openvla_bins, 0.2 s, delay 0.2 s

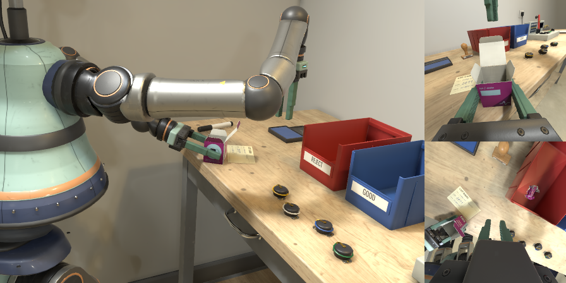R 183 -72 1082, -4 93 37, 74 28 -61, 20. L 17 26 1168, 93 37 -7, -21 36 -91, 55. Camera 480, 6 -93 -37

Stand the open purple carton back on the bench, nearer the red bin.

91 123 136 129 102 118 64 128 128 128 128 128 128 167
